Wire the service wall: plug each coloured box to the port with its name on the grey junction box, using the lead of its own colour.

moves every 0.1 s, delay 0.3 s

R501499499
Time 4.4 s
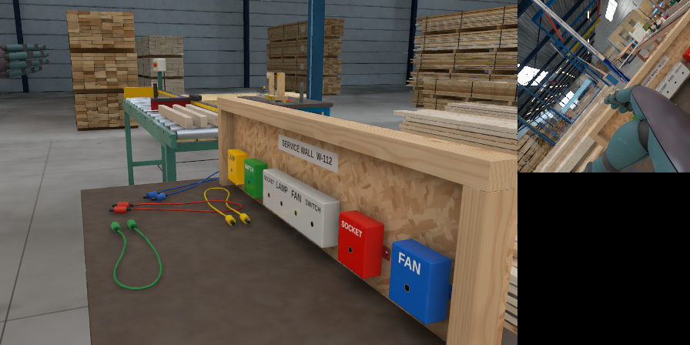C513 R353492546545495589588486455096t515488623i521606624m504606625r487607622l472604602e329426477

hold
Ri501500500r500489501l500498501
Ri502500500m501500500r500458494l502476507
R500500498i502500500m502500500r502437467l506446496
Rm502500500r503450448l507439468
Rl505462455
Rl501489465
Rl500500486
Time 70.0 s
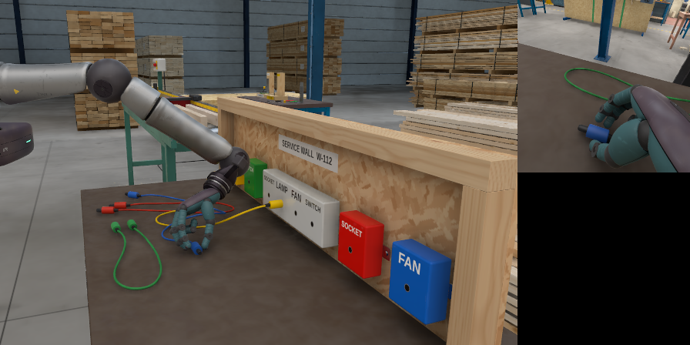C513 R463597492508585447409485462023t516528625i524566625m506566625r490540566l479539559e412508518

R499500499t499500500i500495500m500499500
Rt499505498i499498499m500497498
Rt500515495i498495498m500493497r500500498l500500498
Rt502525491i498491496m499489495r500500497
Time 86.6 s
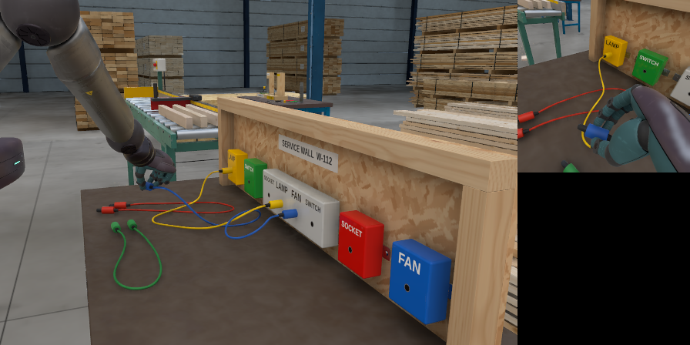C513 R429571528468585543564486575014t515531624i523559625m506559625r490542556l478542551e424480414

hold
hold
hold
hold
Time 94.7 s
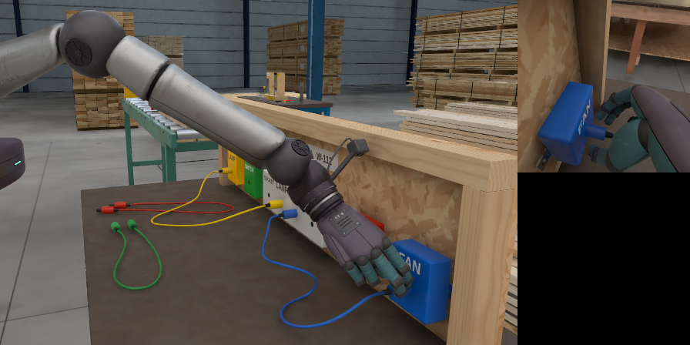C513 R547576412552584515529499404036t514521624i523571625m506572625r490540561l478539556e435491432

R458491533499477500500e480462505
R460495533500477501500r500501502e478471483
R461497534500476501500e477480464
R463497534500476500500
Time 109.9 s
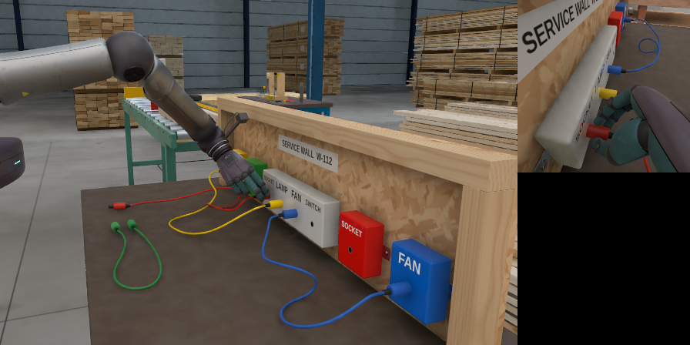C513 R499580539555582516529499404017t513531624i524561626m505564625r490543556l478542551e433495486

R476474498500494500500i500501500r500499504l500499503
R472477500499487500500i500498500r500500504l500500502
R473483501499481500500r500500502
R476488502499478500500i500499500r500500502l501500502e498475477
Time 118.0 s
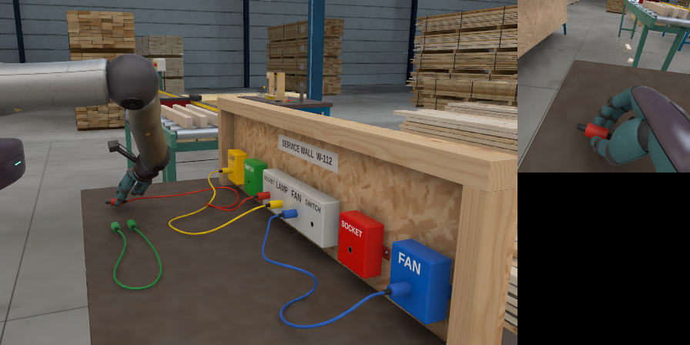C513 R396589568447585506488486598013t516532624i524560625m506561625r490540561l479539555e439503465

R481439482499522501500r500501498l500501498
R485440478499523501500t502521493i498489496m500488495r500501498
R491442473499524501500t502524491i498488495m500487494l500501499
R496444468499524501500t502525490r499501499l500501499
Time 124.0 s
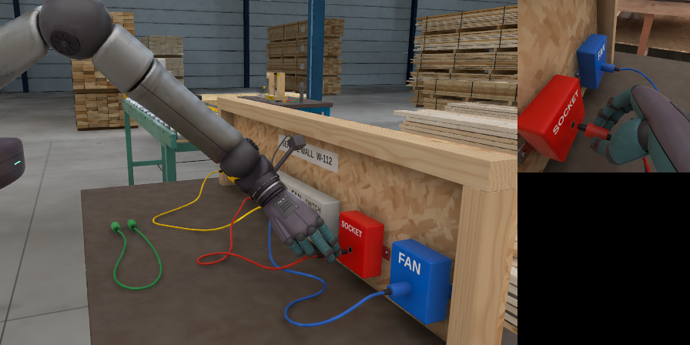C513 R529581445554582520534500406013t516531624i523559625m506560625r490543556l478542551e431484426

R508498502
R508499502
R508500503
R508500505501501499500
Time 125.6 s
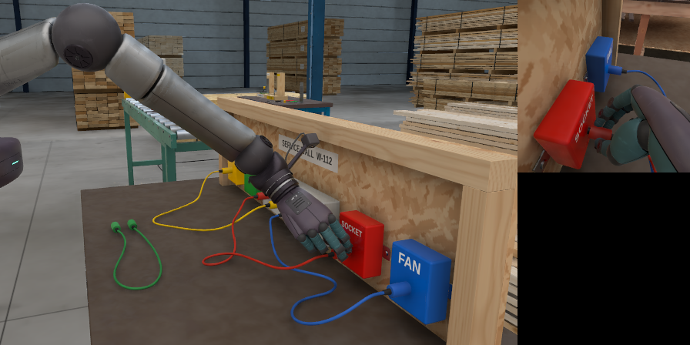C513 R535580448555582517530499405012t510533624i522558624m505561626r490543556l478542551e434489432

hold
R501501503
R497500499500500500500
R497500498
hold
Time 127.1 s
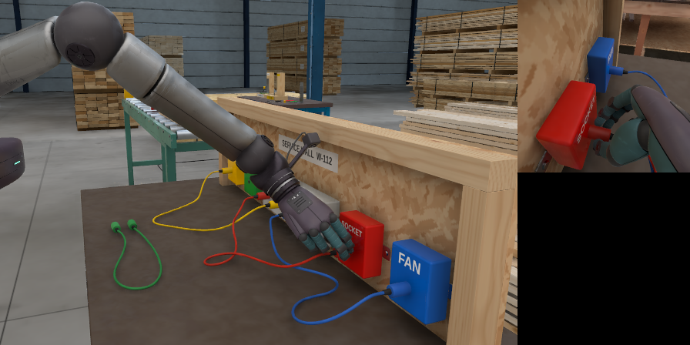C513 R536581448555582517530499405020t511529624i523562625m505565626r490543556l478542551e434488431

R466473506500495500500l500501504e483466485
R456474513499490500500r500501503l501499505
R449479519498484500500r500500502
R448485523498479500500r500500502
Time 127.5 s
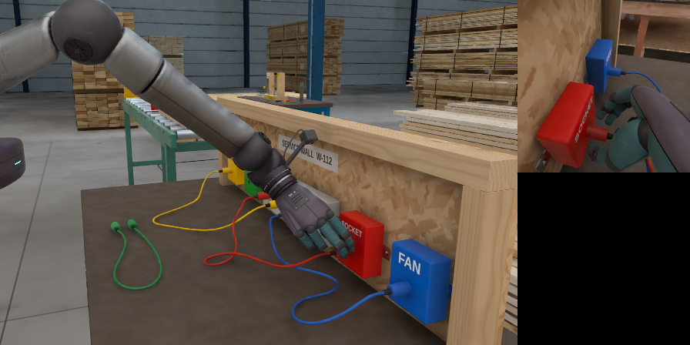C513 R534578448555582517530499405036t514521624i524572625m506572625r490541560l478540554e432485430

R448490525498476500500
R448494527499476500500e478477483
R449497528498476500500e481483484
R449499530498476500500e483488483
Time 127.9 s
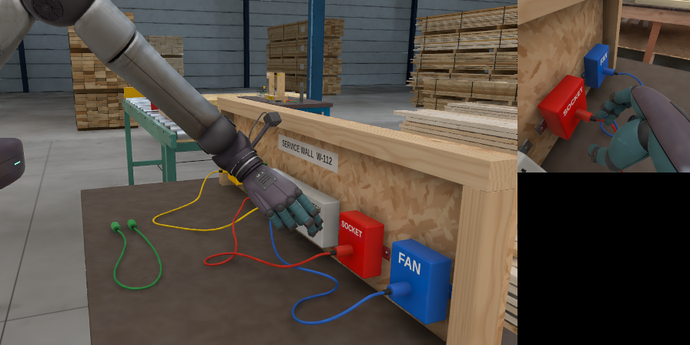C513 R516570455551582525548497413036t514521624i524572625m506572625r490541565l479539559e422468424

R450501530498475500500
R450502531499475500500
R451503531499476499500
R451504531499476499500
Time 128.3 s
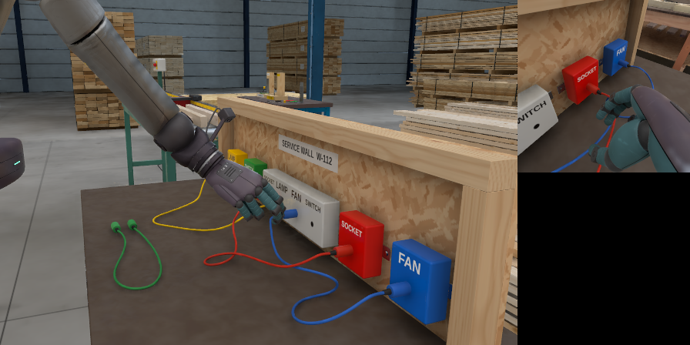C513 R498569465542583537571495430036t514521624i524572625m506572625r490541565l479539559e416463418

R451506532499476499500
R451507532498475499500e496510484
R452508532499476499500
R452508532499476498500
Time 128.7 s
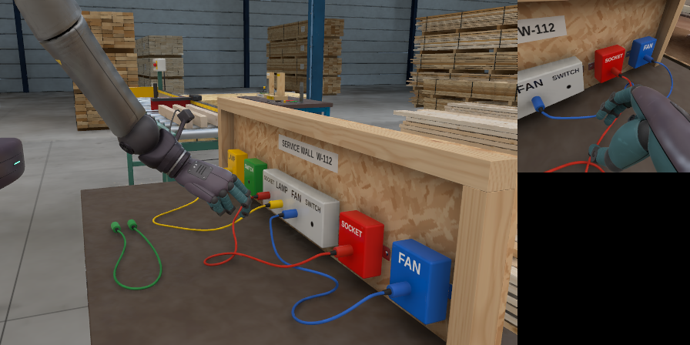C513 R481570476531583546588493453036t514521624i524572625m506572625r490541565l479539559e413463413

R453508532499476498500
R452509533499475498500
R452510533499475498500
R452511533499476499500
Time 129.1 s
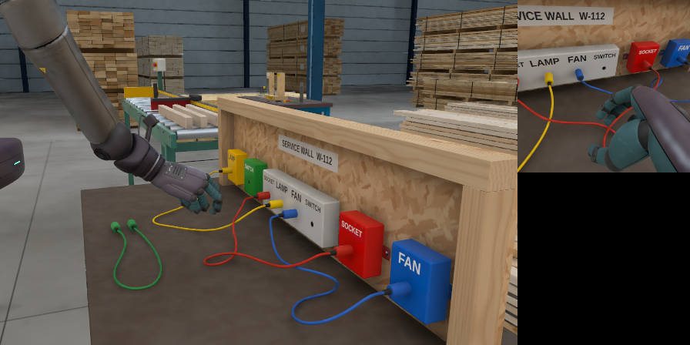C513 R466572486520584551597491477036t514521624i524572625m506572625r490541565l479539559e413466410

R453512532500476498500
R453513532500476498500
R453514531500476498500e515527501
R453514531500478499500e517526507
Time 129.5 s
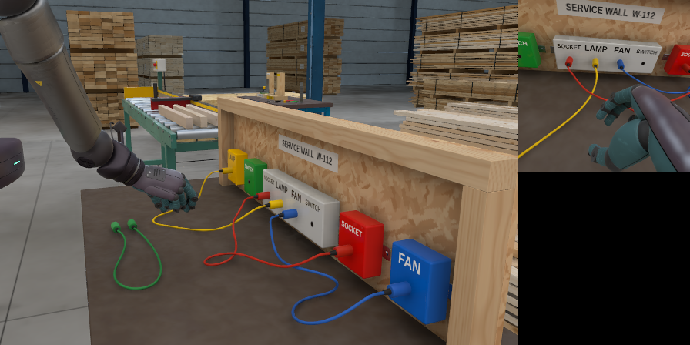C513 R449576498506585553599489506036t514521624i524572625m506572625r490541565l479539559e415471408

R457513528500483499500e519524513
R464512523500490499500e519523516
R476508514500495499500
hold
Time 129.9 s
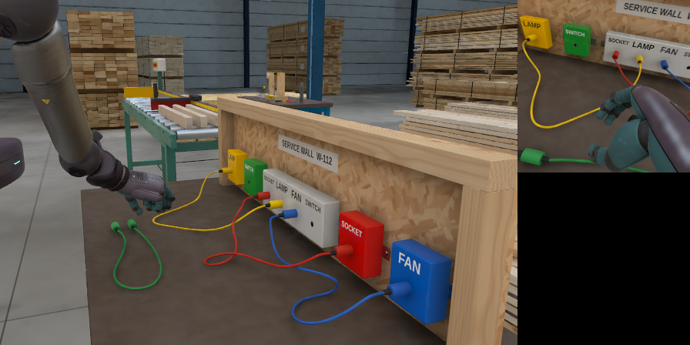C513 R431581510492585552592487536036t514521624i524572625m506572625r490541565l479539559e422482410

hold
hold
hold
R495505512
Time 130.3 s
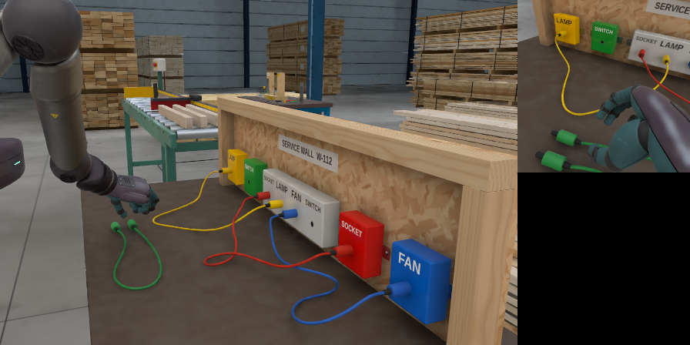C513 R423584515489585552590486542036t514521624i524572625m506572625r490541565l479539559e425486413

R491512524
R488520532500501500500
R489525530
R491525522
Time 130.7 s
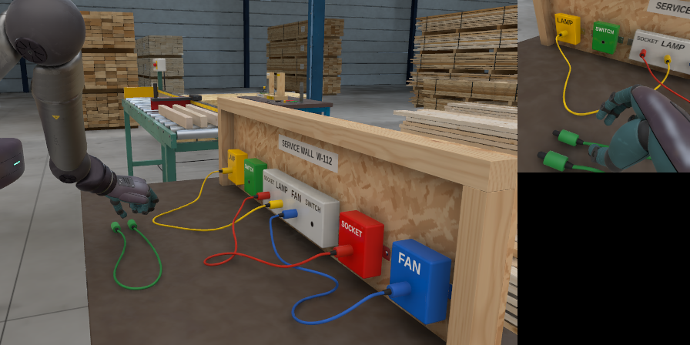C513 R422585516489585552590486542036t514521624i524572625m506572625r490541565l479539559e426486414

R494522514t501505500i500496500m500495500
R497516506
R498511502i500496500m500495500
Rt500504500i500496500m500495500
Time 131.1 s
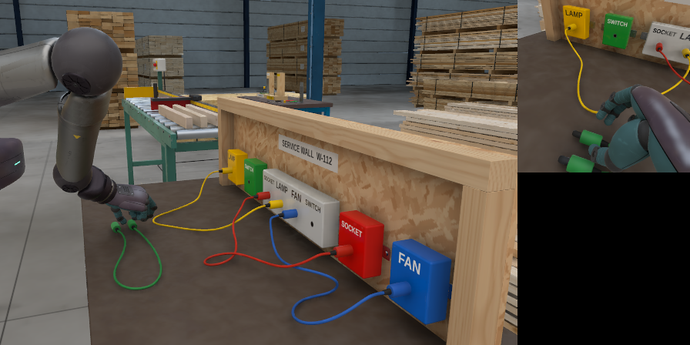C513 R419593526490585552590486541035t515521624i524572625m506571625r490541565l479539559e434498426

Ri500496500m500495500
Rt499503500i500496500m500495500
Rt499504500i500496500m500495500
Rt499504500i500496500m500495500
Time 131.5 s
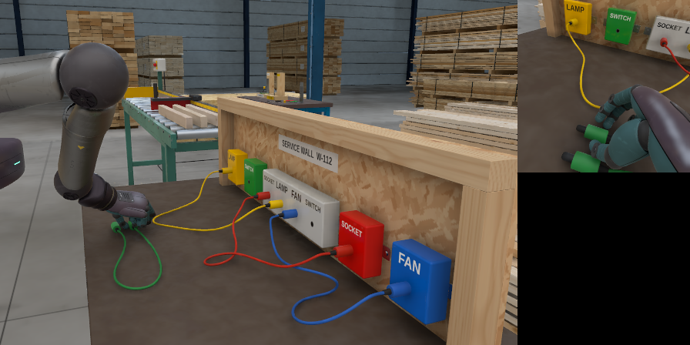C513 R419597527490585552590486541024t516527624i524566625m506564625r490541565l479539559e436503429

Rt499499500i500496500m500497500
Ri500496500m500500499
Ri500496500
Rt499505499i499499500m500497499
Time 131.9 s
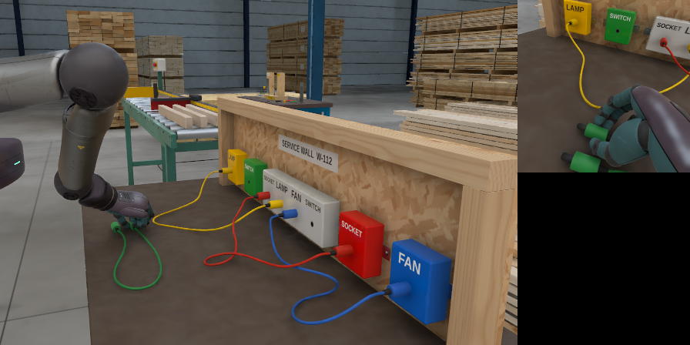C513 R419597527490585552590486541017t516529625i524561625m507560626r490541565l479539559e436503429

R499498499t500514496i499495498m499492497r500500499l500501498
R503487497t501523493i498490496m499488496r500500497l501500497
R507473494500502500500t502525491i498488495m499487494l501500497
R514461488500508501500t501518494i498492497m500491496r500500497l501501497
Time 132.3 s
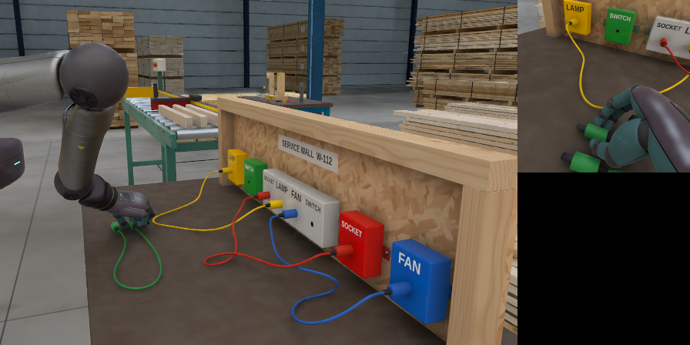C513 R419597527490585552590486541016t516529624i524560626m507560625r490541565l479539559e436503429

R520457484500515501500t501517495r500500497l501500498e487453488
R525459479500520502500i499493497m499491496l500500498e484456487
R529463476500522502500r500500497l500500498e482460488
R532470473500523502500e481464488
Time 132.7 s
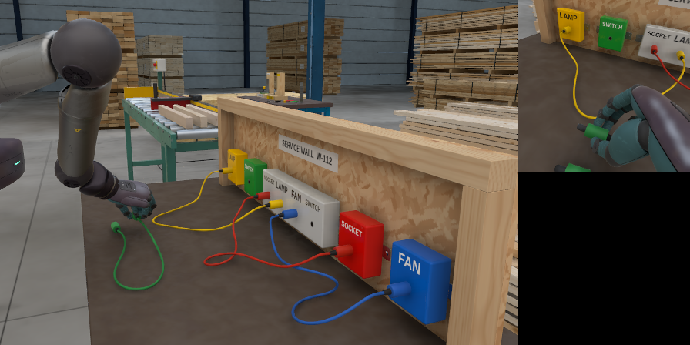C513 R422588525492585552592486536013t516531624i523559625m507559625r490541562l479540556e434495427

R535474471500524502500r500501497l500501498e481468489
R537479470500524502500e482472490
R538482469500524502500e484476492
R540487469500524501500r500501499l500501499e488481494
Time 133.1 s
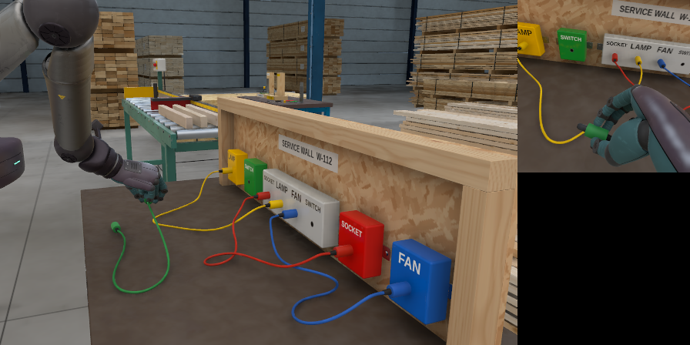C513 R435575516505585553599489508014t516531624i524559625m506559625r490541558l479540553e426478422

R540490470500523501500e490485496
R542492470500523501500e492489497
R542494470501524502500r499501499e495493499
R542497471501524502500e498497501
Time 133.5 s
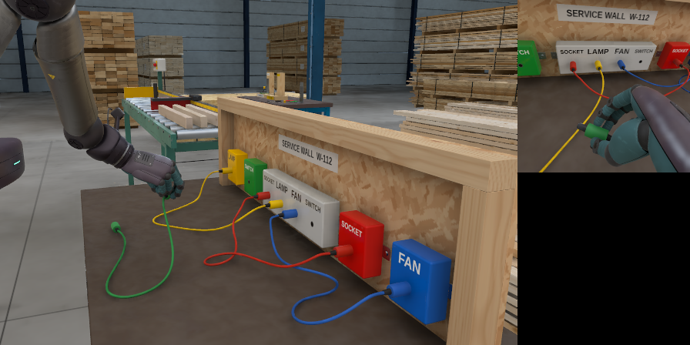C513 R449570505518585550598491480014t516531624i524559625m506559625r490542557l478541551e421470419

R543499472501524502500e502500503
R544501473501524501500e505504505
R544502474501524501500e508507506
R544505476501523501500e510511508
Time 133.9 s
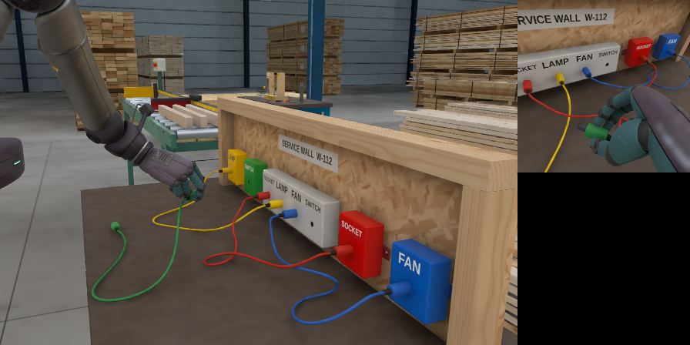C513 R462569496528585545590494456014t516531624i524559625m506559625r490543556l478541551e420469418

R545506477501524501500e512514509
R546508479501524501500
R547509481501524501500
R547511484502523501500
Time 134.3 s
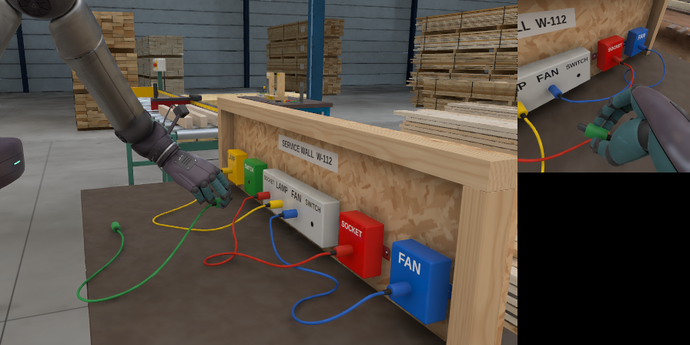C513 R479570487538585537574496433014t516531624i524559625m506559625r490543556l478541551e422470420

R547513488502523501500t501518494m500490495
R548515492501521500500t501517495i498493498e521532522
R547516496501518500500t501519494i498492498m500489495
R541516500501512500500t501517495i499493498m499490496
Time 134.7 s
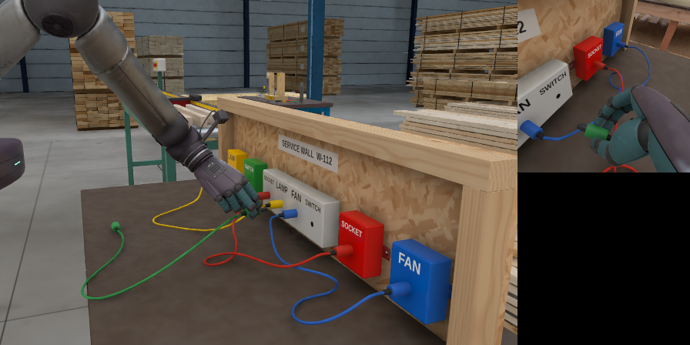C513 R495573481545585527553499415014t516531624i524559625m506559625r490543556l478541551e427477425

R533513503t501520493i499492497m499490495
R520508503t501522492i499491496m499488494
R510503502t502524491i498490496m499487494
Rt501517495i499493498m499490496l500501499
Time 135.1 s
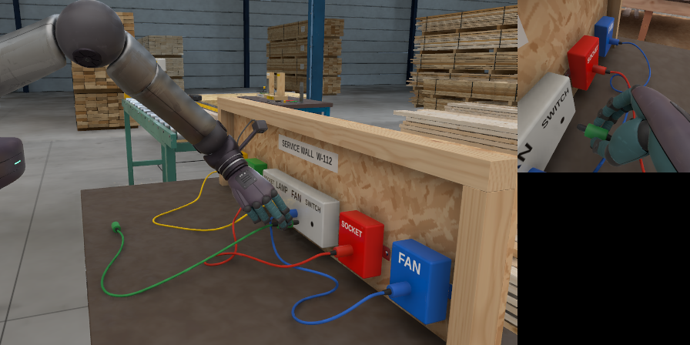C513 R511579479549585519535500406014t516531624i524559625m507559625r490543556l478541551e434487432

hold
hold
R500498500500499499500t501519493i498492497m499489494
R502497501500498498500t501521493
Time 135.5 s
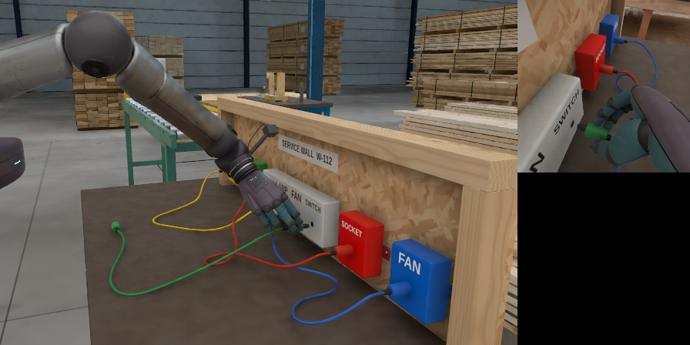C513 R515581480550585518534500406013t516531624i524559625m506559625r489543556l478542551e435491435

R505497502
R507498502
R508499502
R508499502
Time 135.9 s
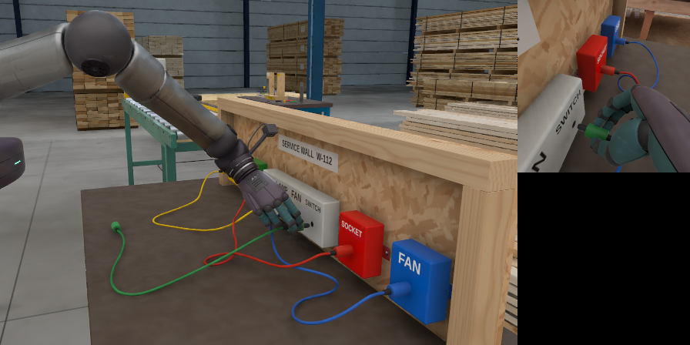C513 R516580481550584519536500407013t516531624i523559625m506559625r489543556l478542550e435491435

R509500503500501500500
R509500504500502500500
R509500506500503500500t503524491i499491496m500487494
R508501506500504500500t504527490i498489496m500486493
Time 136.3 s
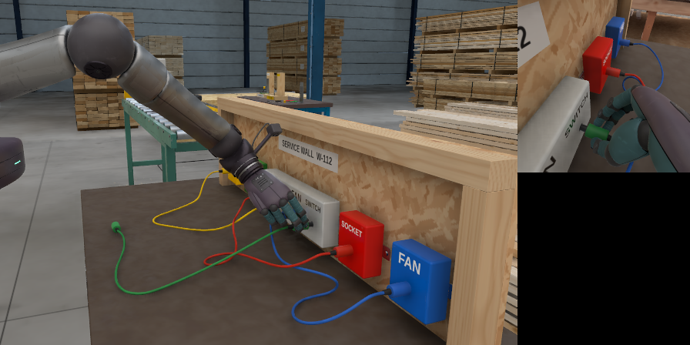C513 R519580481551584519536500407013t515531624i523558625m505559625r489543556l478542550e436492437

R508500507501503499500t505529488i498488495m500484492
R510500507501502499500
R510500507t506529488i499488495m499485493
R510500508t506529488
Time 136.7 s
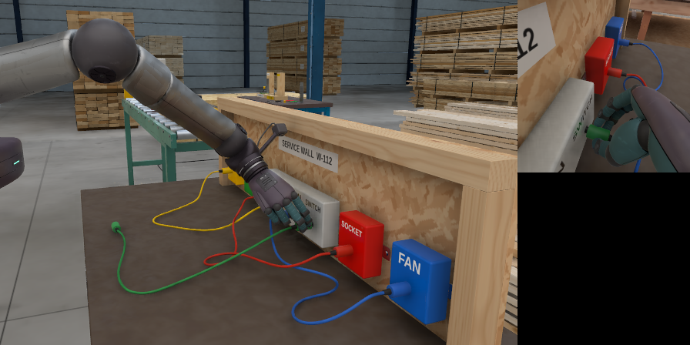C513 R521581482551585517532499405013t513531624i523558624m506559625r489543556l478542550e437493440

hold
R507501506
hold
hold
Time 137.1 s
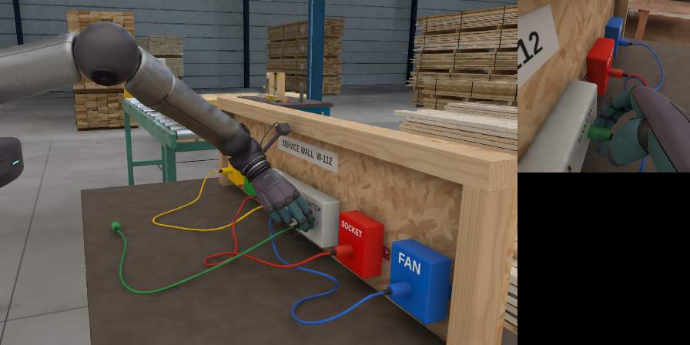C513 R522580483551584516530500405012t511532623i524557624m506560625r489543556l478542550e437495441

R501500502500500500500
R497500498
R496500498
R497500498
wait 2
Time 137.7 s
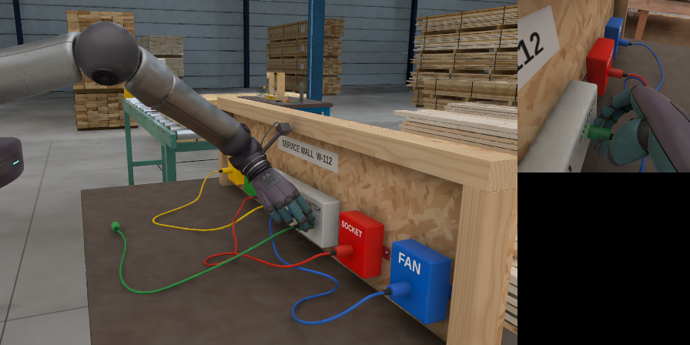C513 R522580483551585516530500405012t511532623i524557624m506561625r489543556l478542550e437494441

R500500500t504522492i498491497m499488495
Rt501508498i499497499m500496498
R501500500t500499500i500501500m500501500
Rt500497500i500503500m500503500
Rt500496500i500505500m500505500
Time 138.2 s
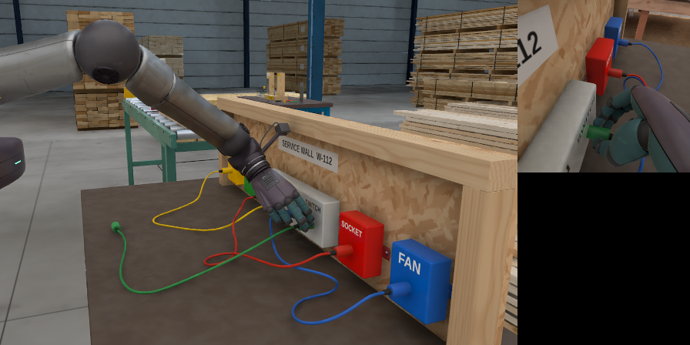C513 R522580483551584516530500405012t512532624i524557624m506561625r489543556l478542550e437494441

R498498499t502490500i501513501m500511500r500498504l500500503
R491489498t503492500i500511501m500508500r500499504l500498503
R482480497t502496501r500498507l501498504
R471475499500495500500t501500500i499502500l501498505e490475482
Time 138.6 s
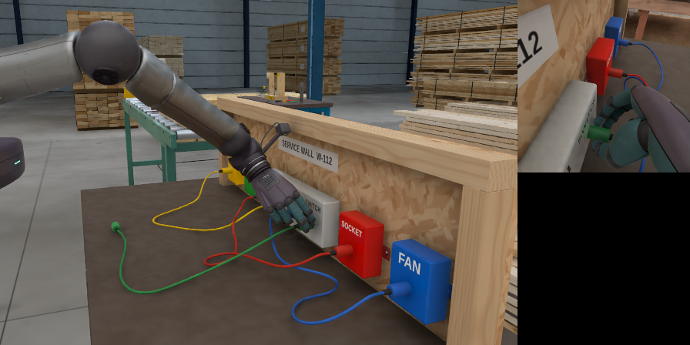C513 R522581483551585516530500405021t512527624i524562624m506565625r489543556l478542551e437494441

R463475501499490500500t501501500r500500504e487472477
R459480503499484500500r500500502l501499504
R459484505499480500500r500500502
R459490507499478500500
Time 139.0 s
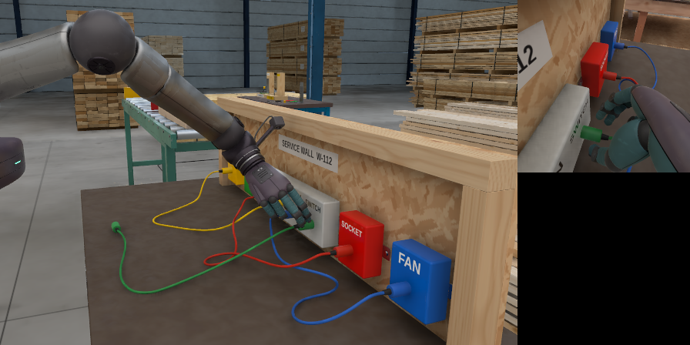C513 R517576482551584516531500405035t514521624i524572625m506572625r490540563l478540555e435489438

R459493508498477499500
R459496509498477499500
R459497509499477499500e484485479
R460498510499477499500e485489479
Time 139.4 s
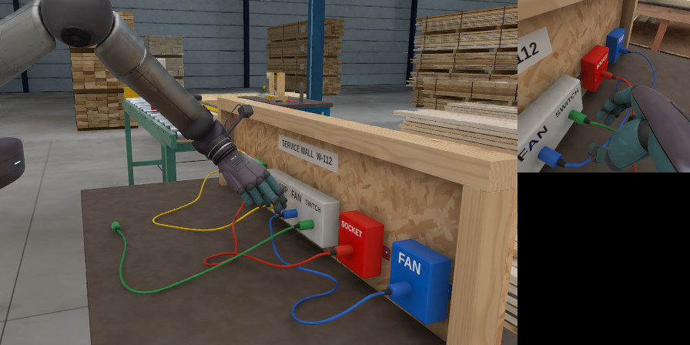C513 R504570484547585526551498414035t515522624i524572625m506572625r490540565l479539559e430479429

R460500510499477499500e486491480
R461501511499477499500e487493482
R460502511499477499500e488495482
R461503511499477499500e488497482
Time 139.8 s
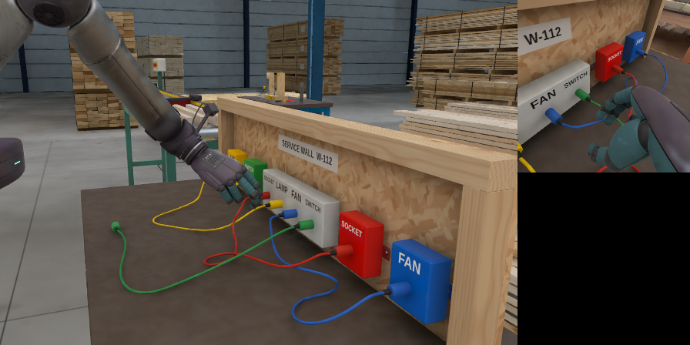C513 R490569488540585536572496431035t515522624i524572625m506572625r490540566l479539559e424473422

R460504512499477499500e490501482
R461505512499477499500
R461505512500477499500
R461506512500477499500
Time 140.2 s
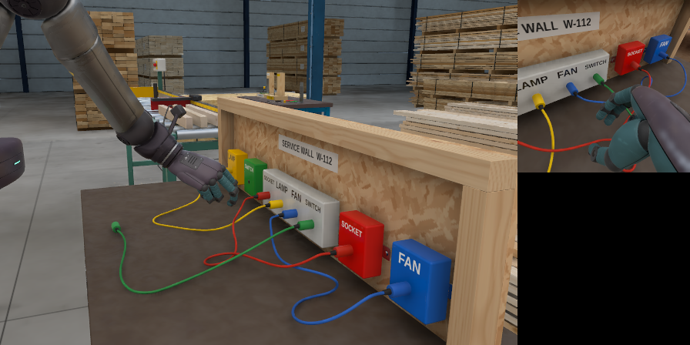C513 R474570493528585545590493456035t515522624i524572625m506572625r490540566l479539559e419471415

R461506512500477499500
R462507513500477498500
R462508513500477498500
R462509513500477498500
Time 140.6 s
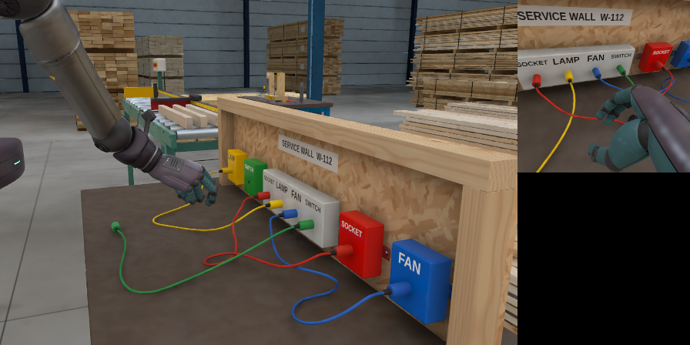C513 R462571497518585550597492479035t515522624i524572625m506572625r490540566l479539559e417472410

R462509513500477499500e496516484
R462509513500477499500
R462510513500477499500
R462510513500477498500
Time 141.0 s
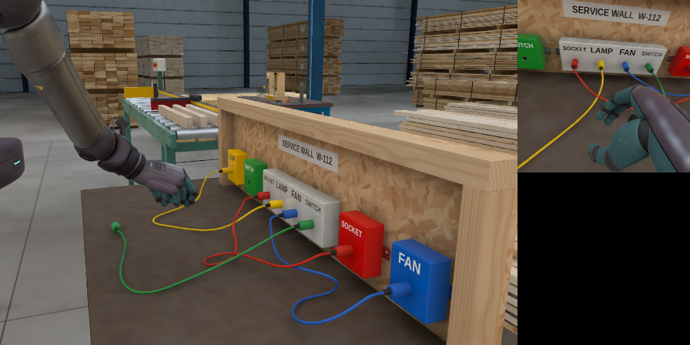C513 R449574501506585552599490506035t515522624i524572625m506572625r490540566l479539559e415475405

R462511513501477498500
R463511513501477498500
R463512512501478499500
R464513511500483499500
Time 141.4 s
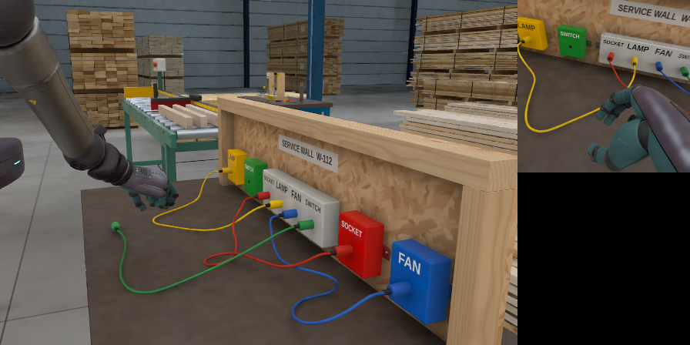C513 R435578506493585552594488533035t515522624i524572625m506572625r490540566l479539559e415481401

R466512510500488500500
R476508508
hold
R496501501
